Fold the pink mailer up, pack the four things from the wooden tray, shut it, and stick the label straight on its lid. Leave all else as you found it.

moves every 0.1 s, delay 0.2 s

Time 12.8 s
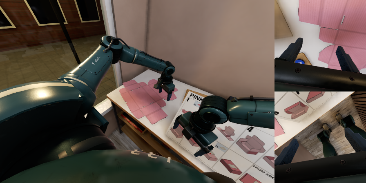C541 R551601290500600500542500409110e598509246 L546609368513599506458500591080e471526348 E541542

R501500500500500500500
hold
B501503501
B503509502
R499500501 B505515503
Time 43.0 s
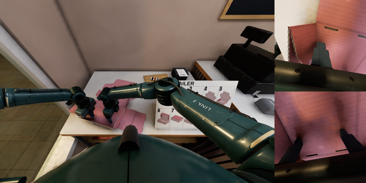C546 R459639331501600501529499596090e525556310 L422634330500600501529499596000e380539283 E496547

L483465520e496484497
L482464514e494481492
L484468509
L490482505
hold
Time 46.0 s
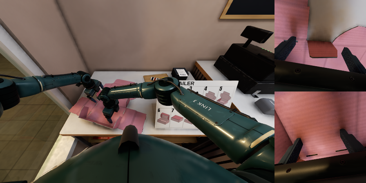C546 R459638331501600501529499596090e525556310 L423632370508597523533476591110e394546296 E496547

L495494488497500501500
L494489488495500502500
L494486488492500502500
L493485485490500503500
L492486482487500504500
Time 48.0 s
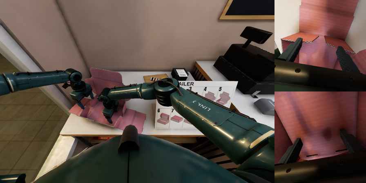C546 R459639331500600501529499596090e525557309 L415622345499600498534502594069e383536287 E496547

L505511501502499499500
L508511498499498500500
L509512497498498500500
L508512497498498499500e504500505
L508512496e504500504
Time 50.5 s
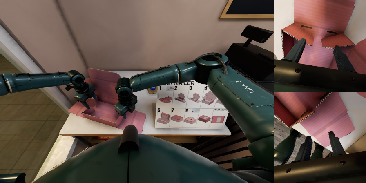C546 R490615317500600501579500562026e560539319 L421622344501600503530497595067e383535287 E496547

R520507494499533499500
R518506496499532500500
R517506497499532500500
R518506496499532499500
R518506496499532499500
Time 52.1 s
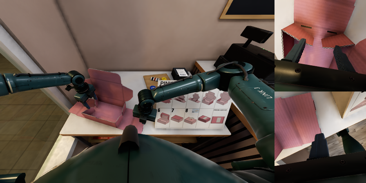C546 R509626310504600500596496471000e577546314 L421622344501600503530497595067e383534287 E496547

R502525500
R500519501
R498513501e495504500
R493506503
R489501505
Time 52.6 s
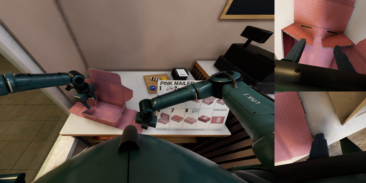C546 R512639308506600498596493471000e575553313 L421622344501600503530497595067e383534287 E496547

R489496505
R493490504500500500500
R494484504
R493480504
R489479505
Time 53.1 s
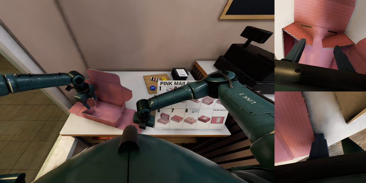C546 R509636309508600498595492471000e573551315 L421622345501600503530497595067e383535287 E496547

R486479506
R481480508
R476484510500500501514
R475491512501500503507e484495504
R474497514502500506518e487497503
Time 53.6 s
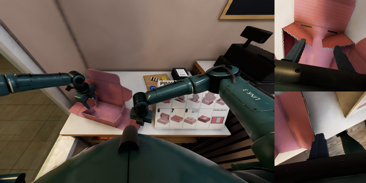C546 R503625311508600497595491471000e569547317 L421622345501600503529497596067e383535287 E496547

R480494514503500509500e501499500
R486487512504500512521e514496498
R489487511505501515500
R489491511505501516518
R489495511505500516500
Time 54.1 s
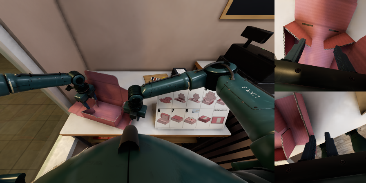C546 R494619317490599503595511471030e571545316 L421622344500600502530498596069e383535287 E496547

R488498511505500517519
R488503510505500518500
R487506511505500518513
R484508511505500518500
R481510511505500518497
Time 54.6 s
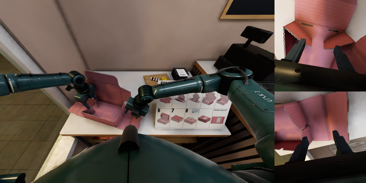C546 R488618321462592512588540474062e582551311 L421622344500600502530498595067e383535287 E496547

R478508510504500513500e498516496
R476505510502501506493
R475502508499500498500
R477500508497500492495
R480500507496500489500
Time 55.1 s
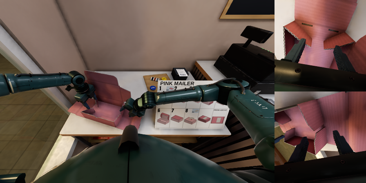C546 R477622326443580518577559477057e578558311 L421622344500600502530498596067e383535287 E496547

R484503505496500487500
R489510505496500481500
R493517505497501475493
R497521505504502473500e443489503
R502521507512502473490
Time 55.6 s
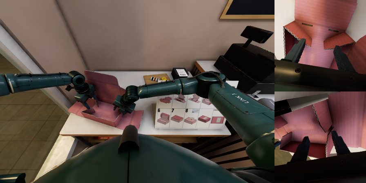C546 R469624329467594512590535473048e555553316 L421622344500600502530498596068e383535287 E496547

R506520508519503476500
R507518507523504481485 L498515498
R507513505520503487500
R507508503514501492483
R507506503509500496500
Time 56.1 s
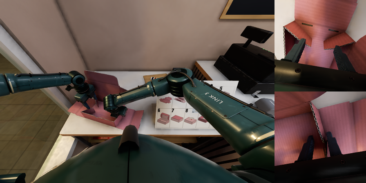C546 R472633332510591540596502471022e532551313 L421622344500600502530498596068e384535287 E496547

R506505502505500498500
R503508501502500499500e502510498
R501512500e503515497
R501515500
R501514501
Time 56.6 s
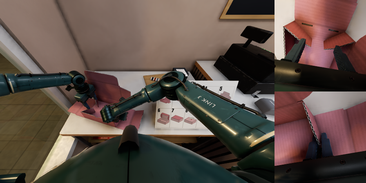C546 R474636332515585551596500471008e531555312 L421622344501600502530498596068e384535287 E496547

R501513501
hold
hold
R501504501500500499516
R501494501
R500482501
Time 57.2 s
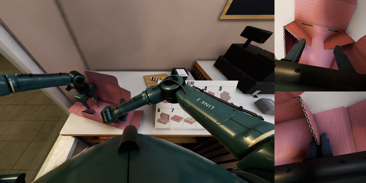C546 R474637333515585551596501471008e531556312 L421622345500600502530498596068e383535288 E496547

R499472500
R499465499e503477506
R500461497499500500476e506473507
R507465489493500502500
R518473480486500504500
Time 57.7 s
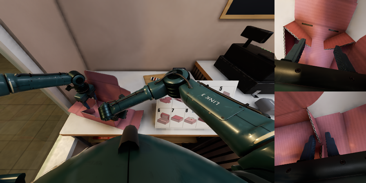C546 R474624331515585551596500471024e534547315 L421623344500600502530498596068e383535287 E496547

R529486475480500506500
R536498472477500506500
R540506475477500506500e558504500
R541510480480500505500
R537510485484500504500
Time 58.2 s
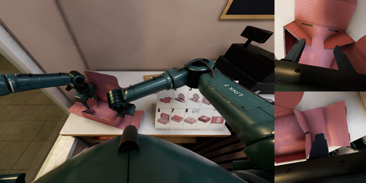C546 R491614317505598519596500471000e559544318 L421622344500600502530498595068e383535287 E496547

R530509489487500504500
R517506495492500502500
hold
hold
hold
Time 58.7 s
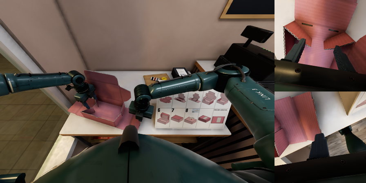C546 R503617312500600501596501471000e576546315 L421622344500600502530498595068e383535287 E496547

hold
hold
R508511509506500495500
R516520516511501492500
R513525514510501492500
R505526509507500495500
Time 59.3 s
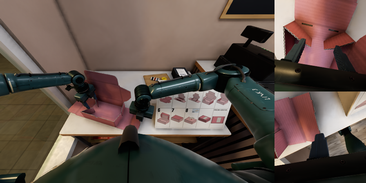C546 R506620314504600506596498471000e575547315 L421622344500600502530498595068e383535287 E496547

R498524505504500497500
R494520504501500498500
R488509505497500500500e488504501
R484498505494500502500e489498502
R480491507492500503500
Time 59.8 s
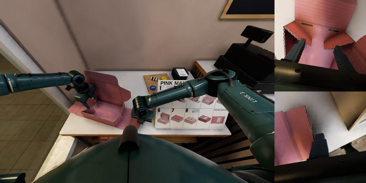C546 R507632317512598515595493470000e570552315 L421622344500600502530498595068e383534287 E496547

R478489508491500504514
R477489509493500506507
R478489508495500507517
R483484506498500509500
R487481506502500511525
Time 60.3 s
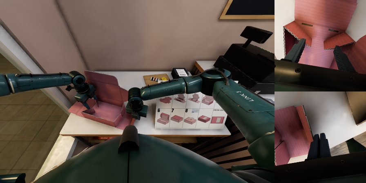C546 R498626320505600501595495471004e567551316 L421622344500600502530498595068e384535287 E496547

R488484506504500514500
R487489506504500515520
R487495505504500516500e520504494
R487498505505500517518e520506493
R487503505505500518500
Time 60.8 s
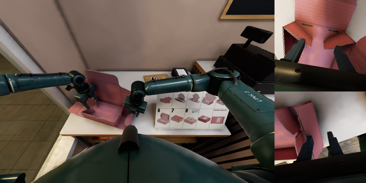C546 R491618322482598506594519472043e575551314 L421622344500600502530498595067e384535287 E496547

R486505506505500518514
R483508507505500518500
R479509507506500518500
R477508508504500514497
R476506508502500507491
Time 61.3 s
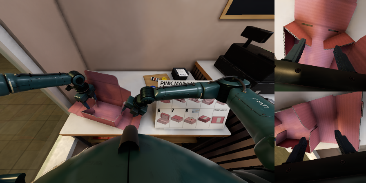C546 R483620324451586515582552475066e583560308 L421622345500600502530498595067e383535287 E496547

R476503509500500499500e476500509
R478501508497501492495
R480500507496501489500
R483503506496500487500
R487510505496500481500
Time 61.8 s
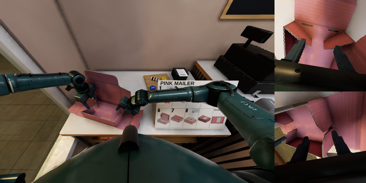C546 R470621328450586515582552475052e570560313 L421622344500600502530498596067e383535287 E496547

R492517504497500475493
R497522505503501473500e444489503
R500527505511503473490e445494497
R505532506518504476500e452502492
R505525505522503482485e461505490
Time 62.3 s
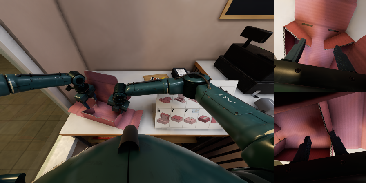C546 R467625332487598517595517473040e543554316 L421623345500600502529498596068e383535288 E496547

R508516504520502487500e474503492
R506515501514501493482
R506516500508501497500
R505516498505500499500
R503516496
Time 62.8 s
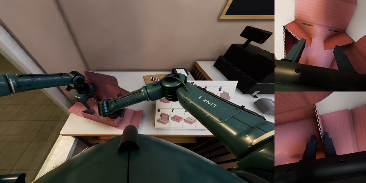C546 R471632335515586548596499471008e530555312 L421623345500600502530498596068e383535288 E496547

R501519495500500500500
R500523494
R499524493
R499522493
hold
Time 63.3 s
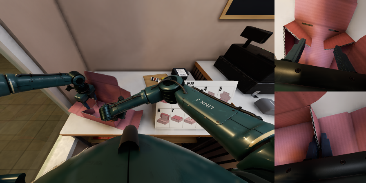C546 R472635336516584552596499471008e530557312 L421623345500600502530498596068e383535288 E496547

hold
hold
R499519494
hold
R499517494500499501517
R499508495
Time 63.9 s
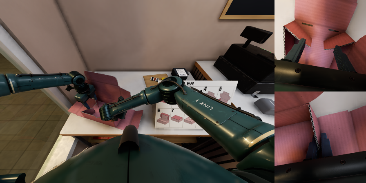C546 R472636335517585550595499470007e530557312 L421623345500600502530498595068e383535288 E496547

R500496496e503494503
R501481496e507484507
R499466497e509476509
R500456496500498502500
R504454492497498503520
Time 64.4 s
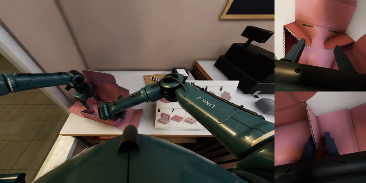C546 R473628333518585550595498470024e531551313 L420621345500600501530499595069e384534287 E496547

R518468482487500505500
R532485472477500508500
R543500473475500508500e564501506
R547510479478500507500
R543515486483500505500
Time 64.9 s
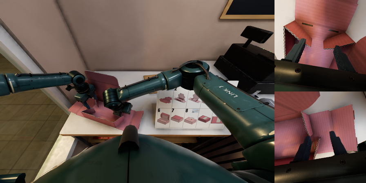C546 R487615321506597522596500471044e552545318 L421622344501600502530498595067e383535287 E496547

R537515491488500503500
R521510496493500501500
hold
hold
R499501501
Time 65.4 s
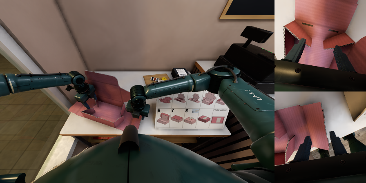C546 R500620317502600507596500471044e572548315 L421622344501600502530498595067e383535287 E496547

R497502500499500500460
R485504495498501501460
R470507490497501501460
R461511487496501501467e464510503
R459515488495502501500e461511501
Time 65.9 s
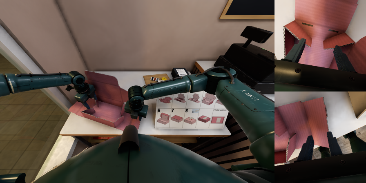C546 R492621314501600504595500470019e566550316 L421622344501600502530498595067e383535287 E496547

R466522494
R473528501
R479525511
R481517519
R478509522
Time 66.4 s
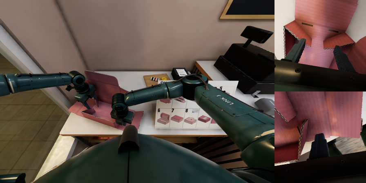C546 R477632313501600500595499468000e549558315 L421622344501600502530498595067e383535287 E496547

R474504521
R470502515
R468502507
R469501500500500501500
R473501494
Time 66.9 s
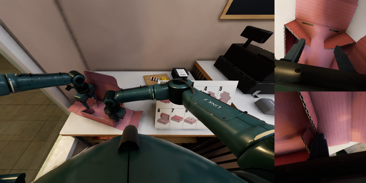C546 R465634321501600500595499469000e535560312 L420622345499600503530498595069e383535287 E496547

R480501489e481499494
R485501488
R491501493
R498500498
R507493506
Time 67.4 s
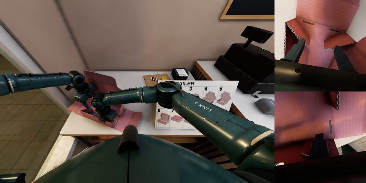C546 R455634317500600501595500468000e527560309 L420622345499600503530498595069e384535287 E496547

R517484513
R524475515
R526470510
R527468503e531478513
R530472498500500499540e532481510
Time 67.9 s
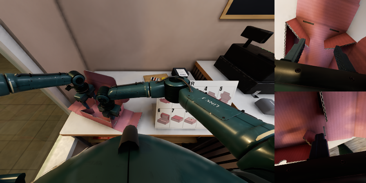C546 R464624321500600501595500469000e537555314 L420622345500600503530497595069e384535287 E496547

R538482496501500499540e538488507
R547494496502500499540e545493504
R551506497503500498532e547496501
R550513497503500498500
R543515497
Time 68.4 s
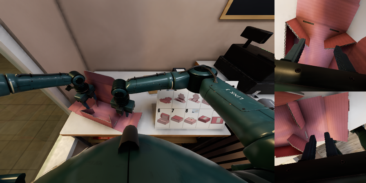C546 R489617318501600505595501469034e559548317 L420622345499600503530497595069e384535287 E496547

R534514498501500499500
R520510499
hold
hold
hold
